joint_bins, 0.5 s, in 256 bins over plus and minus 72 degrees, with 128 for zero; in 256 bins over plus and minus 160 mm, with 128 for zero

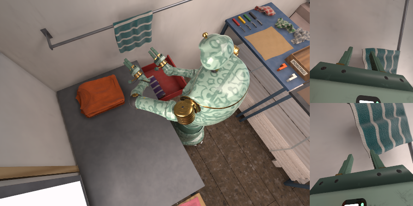R joints 12 5 -33 96 -96 -46 26, 547 -111 1027, 92 -8 38, -38 3 92, 51. L joints 74 17 -115 77 -18 -100 72, 639 87 1023, 93 -7 37, -37 3 93, 51. Torso joints 361. Base. Camera 34 534 1996, 22 -30 -93, -80 -60 1

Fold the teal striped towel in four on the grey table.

136 129 127 116 119 115 145 118 125 115 128 101 117 132 140 111 128 128 128 128
